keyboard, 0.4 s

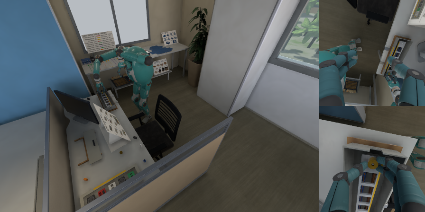R -789 1011 1452, -1 100 0, 71 0 71, 18, tips 0 -18 146, 12 19 147, -12 16 148. L -405 696 1330, -1 100 -1, -75 -1 -67, 73, tips 0 46 145, 12 -44 147, -12 -44 147. Base. Camera 1815, -2 66 75, 100 3 0

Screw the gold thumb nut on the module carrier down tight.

R> x18 thumb 0 26 -14 index 0 -21 -9 middle 0 -18 -9
